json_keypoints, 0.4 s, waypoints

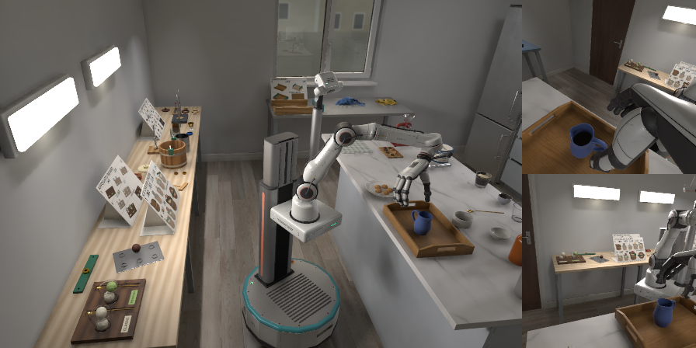R 543 232 356, 37 -14 -92, -32 -95 2, 109, tips 21 1 177, 30 131 178, 6 132 178, -18 134 173, -39 135 152. Base. Camera 1215 -1221 1242, -69 55 -47, 61 79 1
{"arm": {"points": [498.7, 248.5, 466.5, 563.7, 292.9, 355.2, 522.8, 170.1, 357.6], "thumb": [21.4, 0.8, 176.7], "index": [30.1, 130.8, 177.9], "middle": [5.7, 132.2, 177.8], "ring": [-17.6, 134.0, 172.9], "little": [-39.5, 134.7, 152.1]}, "base": [0.0, 0.0, 0.000]}

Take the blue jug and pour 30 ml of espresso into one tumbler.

{"arm": {"points": [516.9, 258.5, 460.9, 581.4, 303.5, 350.6, 544.4, 183.2, 351.6], "thumb": [21.4, 3.3, 176.7], "index": [30.1, 129.7, 178.0], "middle": [5.7, 130.8, 177.9], "ring": [-17.6, 131.2, 172.9], "little": [-39.5, 132.7, 153.1]}, "base": [-0.1, 0.0, 0.000]}
